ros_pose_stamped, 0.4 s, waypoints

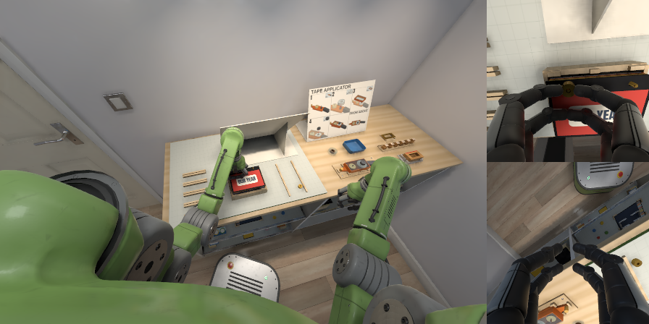R 471 -326 92, 0 0 -100, 6 100 0, 15, tips 19 -15 146, 18 16 147, -18 15 147, -18 -16 146. L 478 170 74, 0 0 -100, 41 -91 0, 13, tips 19 15 130, 18 -14 131, -18 -6 127, -18 5 126. Base. Head 16 54. Camera 102 20 752, 56 16 -81, 28 -96 0
right_pose: {position: {x: 0.4711, y: -0.3255, z: 0.0925}, orientation: {x: -0.031, y: -1.000, z: -0.001, w: 0.002}}
right_gripper: {position: 0.0145}
right_thumb: {thumb_x: 0.0185, thumb_y: -0.0150, thumb_z: 0.1465}
right_index: {index_x: 0.0184, index_y: 0.0156, index_z: 0.1466}
right_middle: {middle_x: -0.0184, middle_y: 0.0151, middle_z: 0.1465}
right_ring: {ring_x: -0.0184, ring_y: -0.0157, ring_z: 0.1462}
left_pose: {position: {x: 0.4776, y: 0.1698, z: 0.0741}, orientation: {x: 0.978, y: 0.210, z: -0.002, w: 0.001}}
left_gripper: {position: 0.0130}
left_thumb: {thumb_x: 0.0190, thumb_y: 0.0147, thumb_z: 0.1303}
left_index: {index_x: 0.0184, index_y: -0.0143, index_z: 0.1306}
left_middle: {middle_x: -0.0184, middle_y: -0.0062, middle_z: 0.1267}
left_ring: {ring_x: -0.0184, ring_y: 0.0051, ring_z: 0.1263}
base: {forward: 0.0000, left: 0.0000, turn_left: 0.000}
head: {pan: 0.285, tilt: 0.950}

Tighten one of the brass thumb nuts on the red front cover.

right_pose: {position: {x: 0.4714, y: -0.3257, z: 0.0923}, orientation: {x: -0.031, y: -1.000, z: -0.001, w: 0.002}}
right_thumb: {thumb_x: 0.0185, thumb_y: -0.0148, thumb_z: 0.1461}
right_index: {index_x: 0.0184, index_y: 0.0149, index_z: 0.1465}
right_middle: {middle_x: -0.0184, middle_y: 0.0149, middle_z: 0.1462}
left_pose: {position: {x: 0.4784, y: 0.1703, z: 0.0735}, orientation: {x: 0.979, y: 0.206, z: -0.002, w: 0.003}}
left_thumb: {thumb_x: 0.0185, thumb_y: 0.0159, thumb_z: 0.1304}
left_index: {index_x: 0.0184, index_y: -0.0148, index_z: 0.1312}
left_middle: {middle_x: -0.0184, middle_y: -0.0072, middle_z: 0.1267}
left_ring: {ring_x: -0.0184, ring_y: 0.0061, ring_z: 0.1263}
